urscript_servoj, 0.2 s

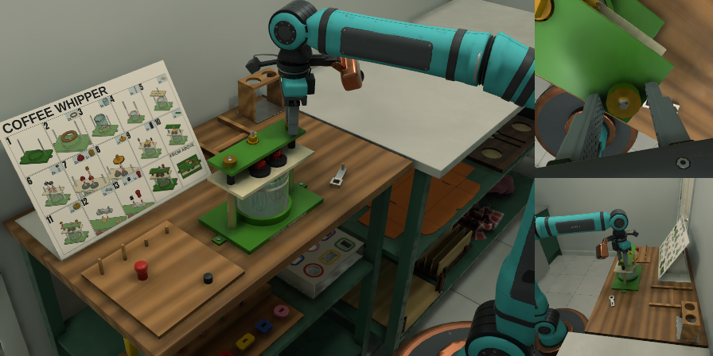R joints -27 -6 96 0 90 148, 542 241 193, 0 0 -100, 85 -52 0, 40. Base. Camera -349 950 847, 66 -48 -58, -58 -81 0
servoj([-0.4649, -0.0978, 1.6729, -0.0008, 1.5630, 2.5862])
rq_move(162)
set_base([0.000, 0.000, 0.0000])

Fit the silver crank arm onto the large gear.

servoj([-0.4643, -0.0960, 1.6363, -0.0007, 1.5979, 2.5861])
set_base([0.000, 0.000, 0.0001])
